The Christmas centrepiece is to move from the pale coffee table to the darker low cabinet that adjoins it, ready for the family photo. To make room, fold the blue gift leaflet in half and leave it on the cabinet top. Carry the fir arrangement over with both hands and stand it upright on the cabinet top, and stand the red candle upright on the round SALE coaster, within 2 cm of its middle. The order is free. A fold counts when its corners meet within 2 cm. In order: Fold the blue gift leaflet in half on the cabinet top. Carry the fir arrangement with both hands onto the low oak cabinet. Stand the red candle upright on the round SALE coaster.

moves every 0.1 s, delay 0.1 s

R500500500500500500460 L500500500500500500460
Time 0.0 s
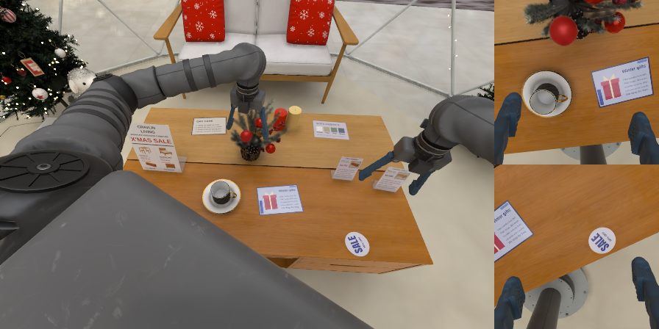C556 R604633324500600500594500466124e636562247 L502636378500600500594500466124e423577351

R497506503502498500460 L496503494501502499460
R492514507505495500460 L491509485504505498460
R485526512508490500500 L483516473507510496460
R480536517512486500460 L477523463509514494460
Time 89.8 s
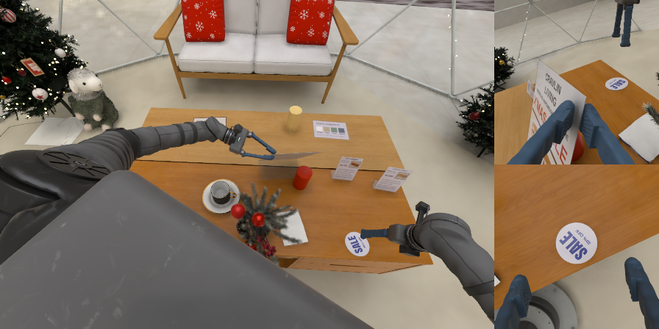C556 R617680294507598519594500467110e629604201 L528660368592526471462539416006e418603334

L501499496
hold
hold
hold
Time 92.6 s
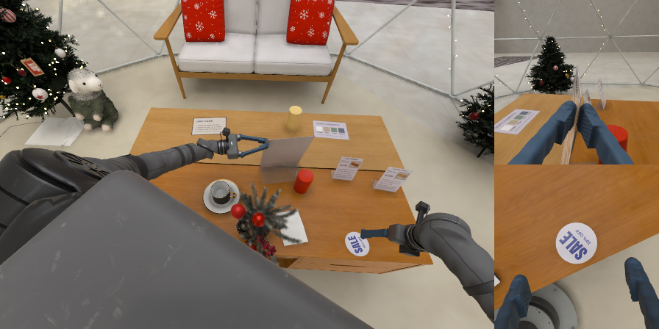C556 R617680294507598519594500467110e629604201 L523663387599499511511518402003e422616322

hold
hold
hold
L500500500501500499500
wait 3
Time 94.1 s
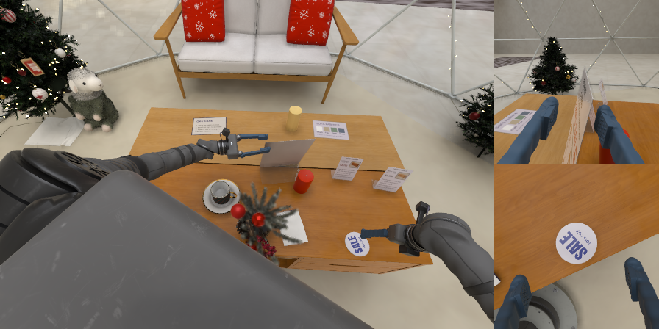C556 R617680294507598519594500467110e629604201 L523663388599498511512518402044e422616322

L501500500500500502500
L501502500499499507500
L502503500498498512500
L503504500498497517500
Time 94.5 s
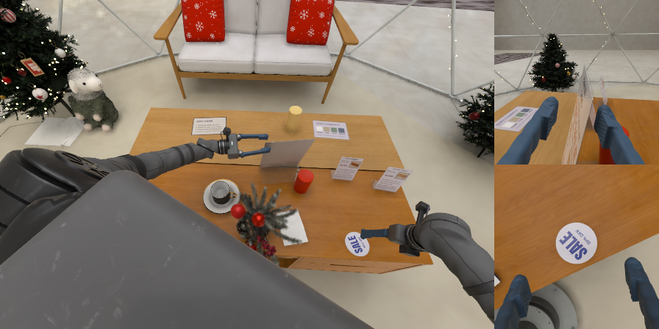C556 R617680294507598519594500467110e629604201 L524663388599503512511518402044e420616322

L505503500498497521500
L506503501497497523500
L506502501497496523500
L505503500497496523500
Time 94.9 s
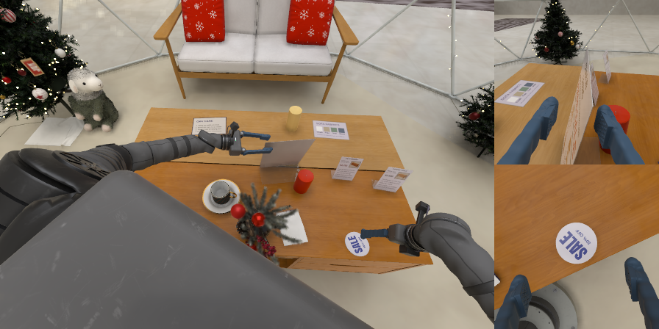C556 R617680294507598519594500467110e629604201 L526664388596525515510517402044e412608325

L504503500498496523500
L502502501498496521500
L502502501498497518500
L502502501498497516500
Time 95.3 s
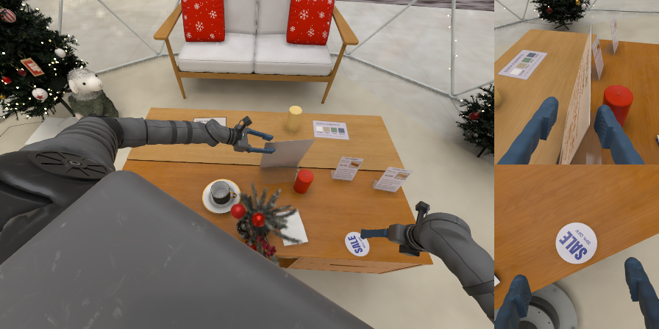C556 R617680294507598519594500467110e629604201 L528665388586548518510518402044e410593337

L502503500498498515500
L502503499498498515500
L500503500498498515500
L499503501498497517500
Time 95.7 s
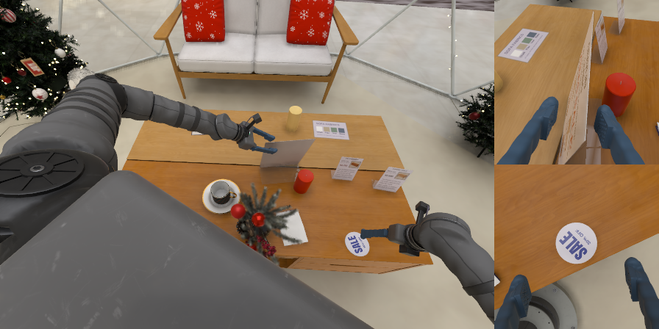C556 R617680294507598519594500467110e629604201 L529665387577561519510517402044e417575349

L498502504498496520500
L496501506499496519500e565435521
L495500508500497516500e549454512
L496501505499498513500e530474505
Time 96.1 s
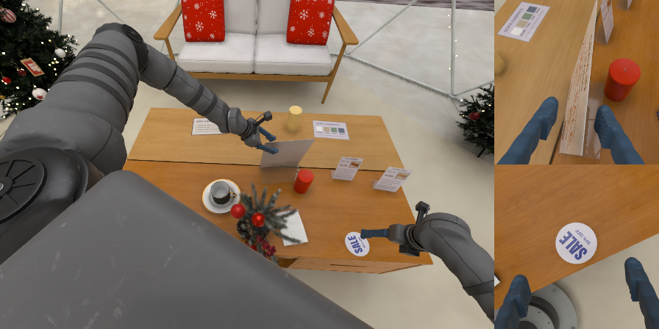C556 R617680294507598519594500467110e629604201 L529666388563575520511517402044e436554359

L500501501499499510500e520486503
L501501499e512493501
Le507496501
R500500500
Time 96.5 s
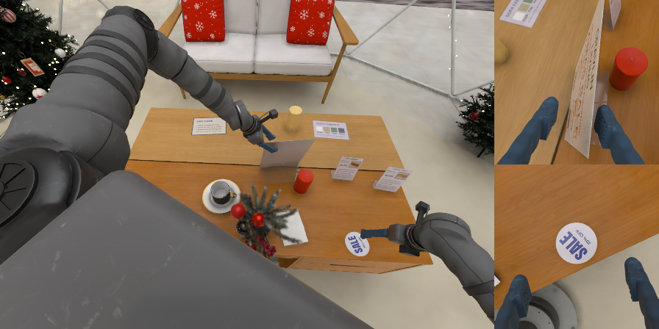C556 R617680294507598519594500467110e629604201 L529666388555581521510518402044e443548360

hold
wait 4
L500501500
hold
hold
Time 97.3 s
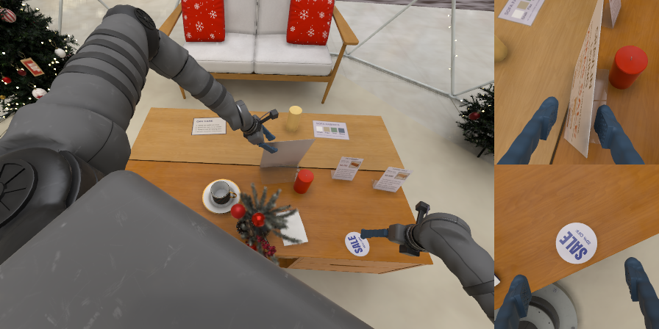C556 R617680294507598519594500467110e629604201 L529666388554581520510518402044e444547360

hold
L500502496497501501460e501500500
L500502493495501501460e503499500
L501501493496501501460
hold
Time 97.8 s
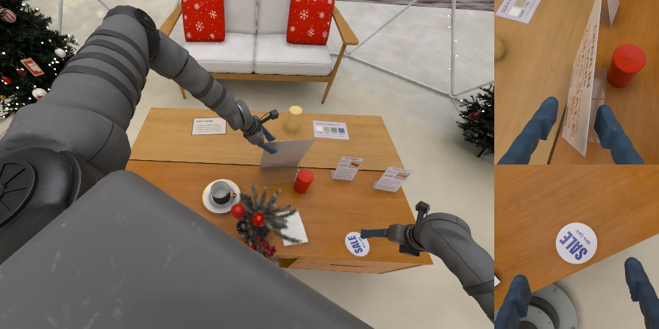C556 R617680294507598519594500467110e629604201 L529667387554582518510515402044e444547360

L501500499499500500472
hold
hold
L500500500
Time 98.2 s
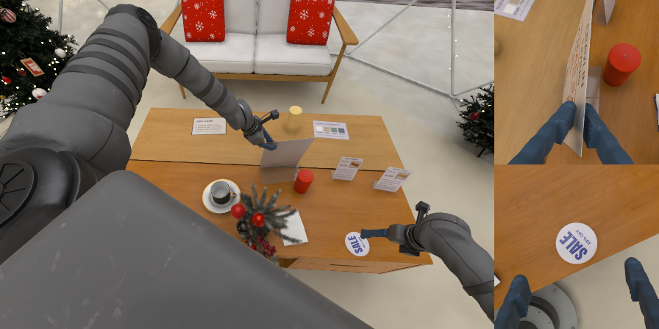C556 R617680294507598519594500467110e629604201 L529667386554583516509513401003e445547360

hold
hold
L499495503e496498500
L497489507e493494499
L493483512501499500500e488490498
